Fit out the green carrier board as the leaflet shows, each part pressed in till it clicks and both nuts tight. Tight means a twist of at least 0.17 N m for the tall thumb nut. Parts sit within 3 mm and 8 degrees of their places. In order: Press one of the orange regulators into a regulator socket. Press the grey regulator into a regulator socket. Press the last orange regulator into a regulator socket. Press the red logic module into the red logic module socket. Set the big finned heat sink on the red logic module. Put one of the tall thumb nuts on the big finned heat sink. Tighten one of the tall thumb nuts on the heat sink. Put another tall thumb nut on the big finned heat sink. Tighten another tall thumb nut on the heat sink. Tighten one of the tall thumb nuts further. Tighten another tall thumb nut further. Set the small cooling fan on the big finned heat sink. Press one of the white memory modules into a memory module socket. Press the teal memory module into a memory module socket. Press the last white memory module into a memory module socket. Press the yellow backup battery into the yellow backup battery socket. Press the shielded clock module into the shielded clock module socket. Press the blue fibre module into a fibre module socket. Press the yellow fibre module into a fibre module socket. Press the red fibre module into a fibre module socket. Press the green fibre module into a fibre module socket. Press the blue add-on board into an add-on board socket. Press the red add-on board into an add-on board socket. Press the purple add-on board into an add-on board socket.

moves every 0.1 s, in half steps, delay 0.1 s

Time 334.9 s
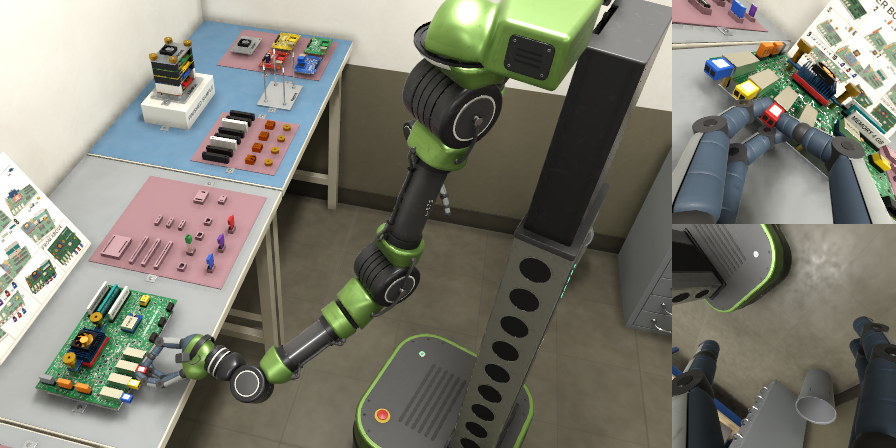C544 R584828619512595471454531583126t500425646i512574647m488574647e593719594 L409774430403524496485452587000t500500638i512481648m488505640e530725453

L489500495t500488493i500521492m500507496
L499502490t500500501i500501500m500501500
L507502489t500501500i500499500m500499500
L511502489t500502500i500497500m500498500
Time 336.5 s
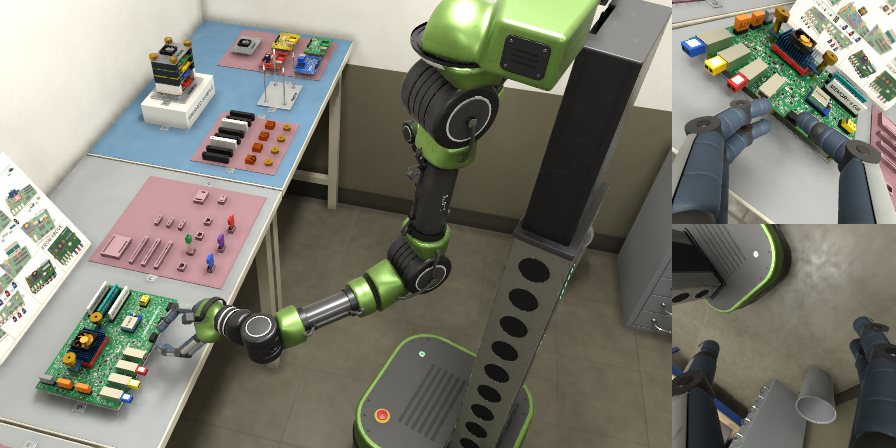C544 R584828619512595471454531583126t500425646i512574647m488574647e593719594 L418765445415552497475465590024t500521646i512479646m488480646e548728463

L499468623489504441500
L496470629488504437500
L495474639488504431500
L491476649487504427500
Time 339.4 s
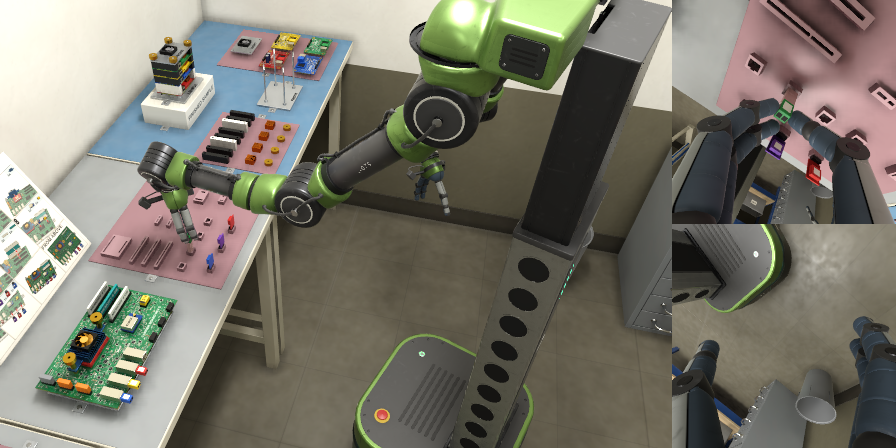C544 R584828619512595471454531583126t500425646i512574647m488574647e593719593 L417769520520596479477526594007t500513646i512487647m488490647e491704485

Li500500499m500505500
Lt500491497i500507498m500505498
L502498498t500477488i500519492m500515492
L502492498t500466478i500529485m500523485
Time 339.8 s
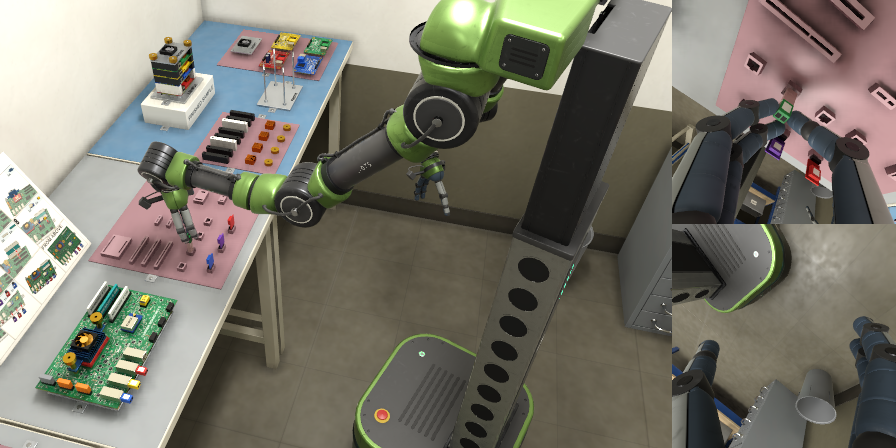C544 R584828619512595471454531583126t500425646i512574647m488574647e593719593 L417769521520596479477526594002t500510645i512487647m488496646e491704485

L502476498t500467476i500534481m500523485
L504458496500500502500i500535480
L507444483501500508500t500470479i500536480m500517489
L511442467503500516500i500536479
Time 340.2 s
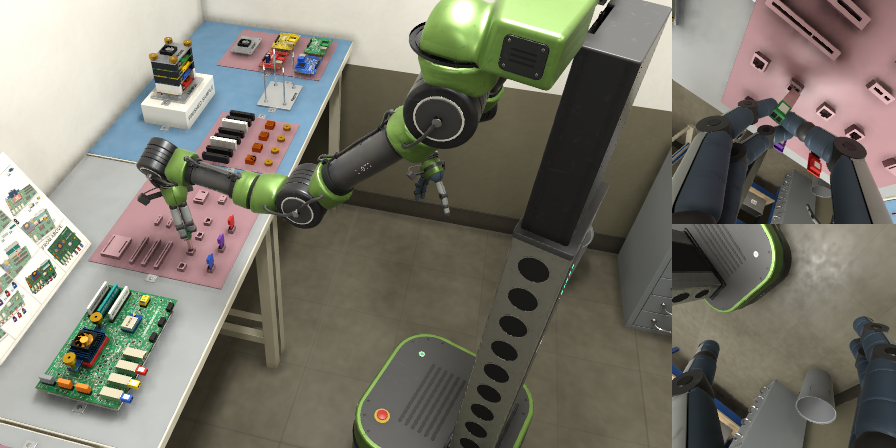C544 R584828619512595471454531583126t500425646i512574647m488574647e593719593 L417764520519596479476525594000t500506643i512486647m488504641e491705485

L519448444504498526500
L525456423507498535500
L533470401508496545500
L535480382511496555500
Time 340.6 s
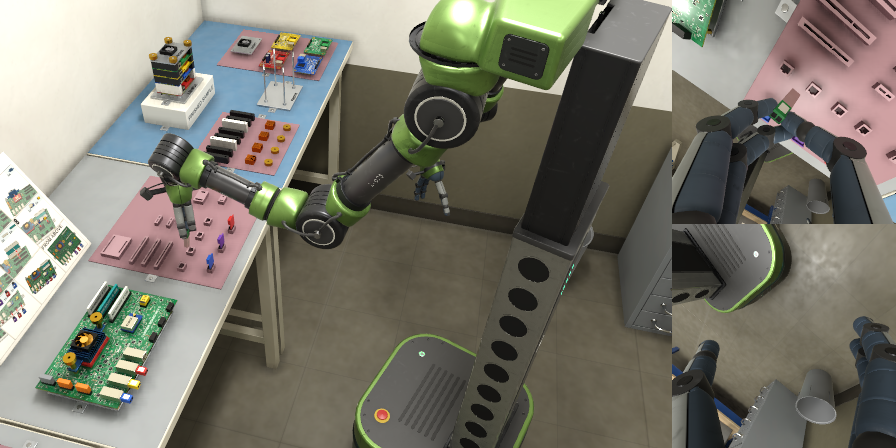C544 R584828619512595471454531583126t500425646i512574647m488574647e593719593 L419756510503598482472518594000t500506643i512486647m488504641e501713479

L540492366512496565500
L543500354512496571500
L542508348513494575500t500471480i500537478
L540516346513494575500
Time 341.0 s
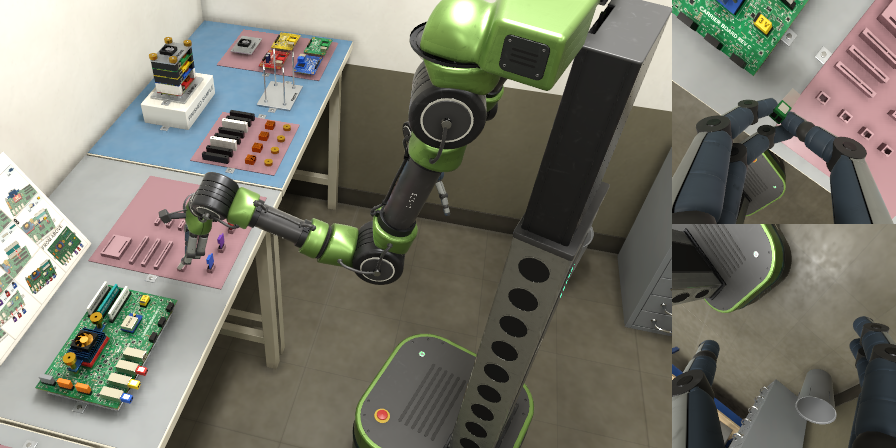C544 R584828619512595471454531583126t500425646i512574647m488574647e593719593 L425754487465593490467497594000t500506643i512486647m488504641e529725467

L535522354513494573500
L530528365512494567500
L525532375512494563500
L519536382509492559500
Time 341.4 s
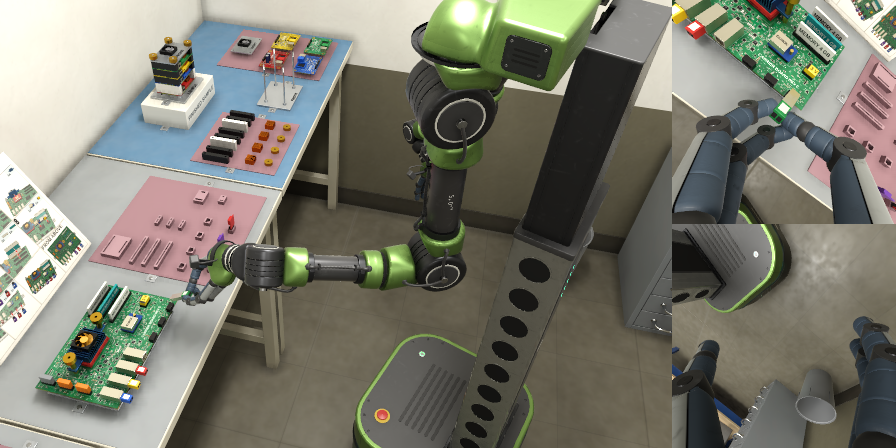C544 R584828619512595471454531583126t500425646i512574647m488574647e593719594 L430758463430571497470475592000t500506643i512486647m488504641e557727465

L514544384509492559500t500472481i500537477
L508548387509494557500
L501550398509494553500
L490550415508494545500
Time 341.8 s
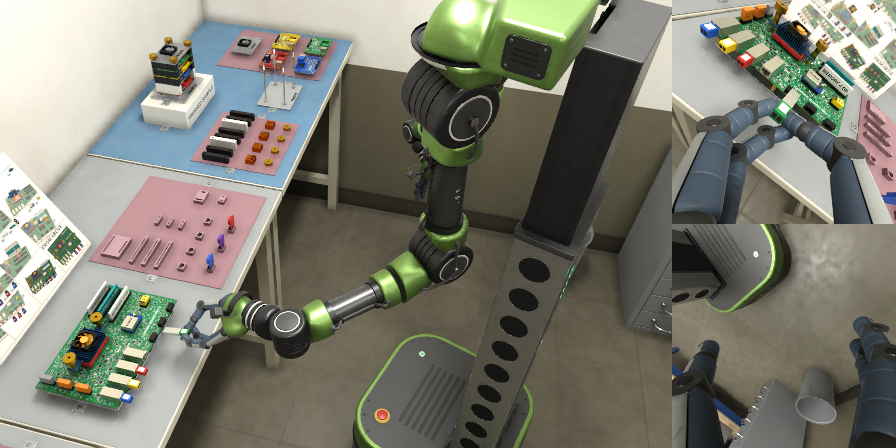C544 R584828619512595471454531583126t500425646i512574647m488574647e593719594 L431765443410543499479459589000t500506643i512486647m488504641e559727469

L483546441505496534500
L477540464502496522500
L474528484
L474518498500500504500
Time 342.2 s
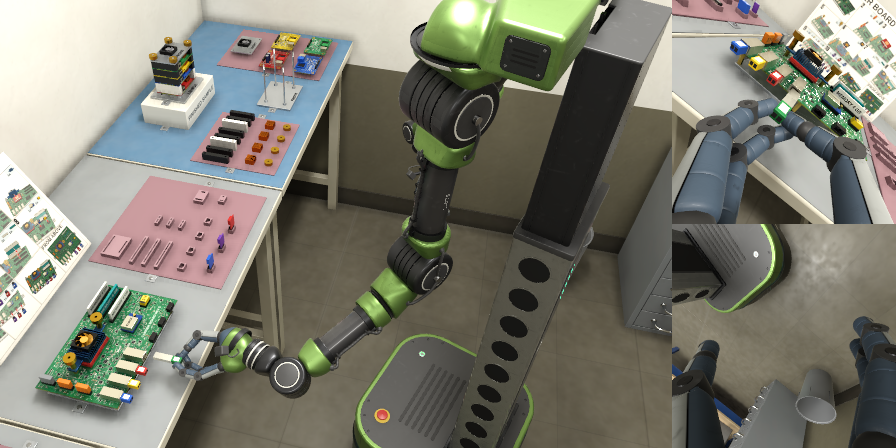C544 R584828619512595471454531583126t500425646i512574647m488574647e593719594 L428773433403525497486453587000t500506643i512486647m488504641e548728463

L482508504t500472482i500538476
L492502503
hold
hold
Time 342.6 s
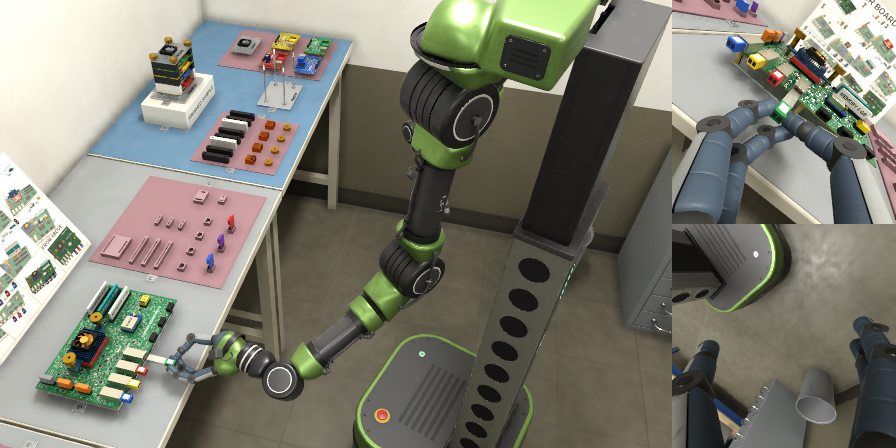C544 R584828619512595471454531583126t500425646i512574647m488574647e593719594 L425775433403524498486452587000t500506643i512486647m488504641e544728460

hold
L500500500500500498500
L498500500502502498500
hold
L498498500
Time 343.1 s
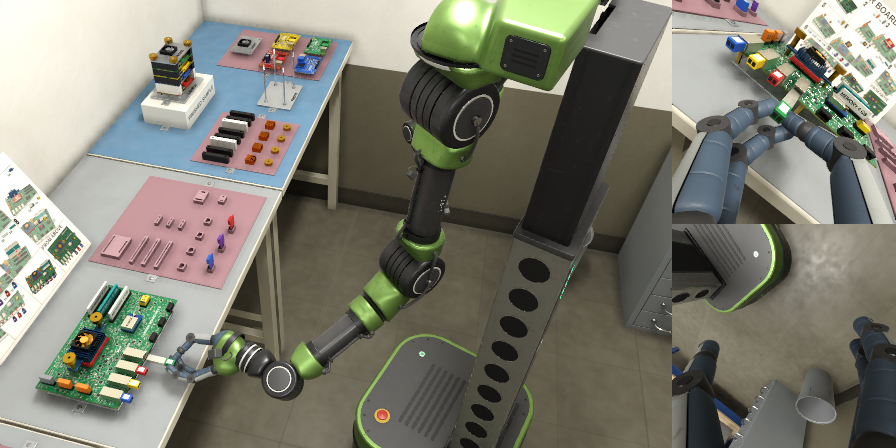C544 R584828619512595471454531583126t500425646i512574647m488574647e593719594 L424775433403525498486452587000t500506643i512486647m488504641e544728460

L496498500t500473483i500539475
L492498501
L488498503
L488500503
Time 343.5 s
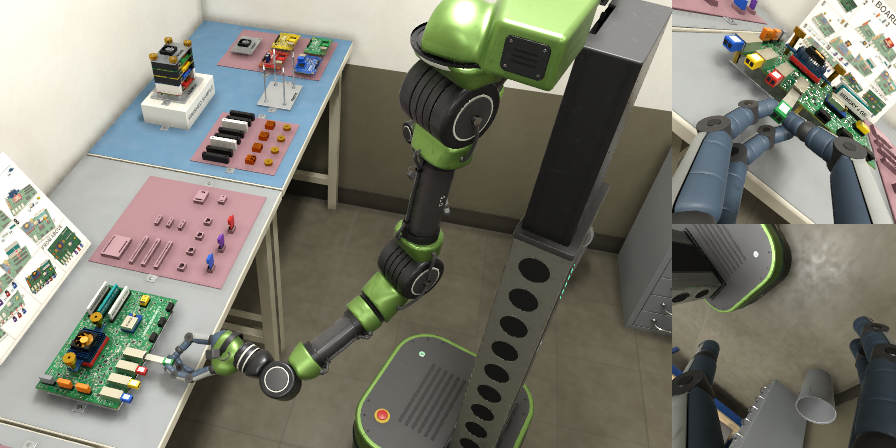C544 R584828619512595471454531583126t500425646i512574647m488574647e593719594 L423774434403525499486452587000t500506643i512486647m488504641e543727460

L490498503
L492498501
hold
hold
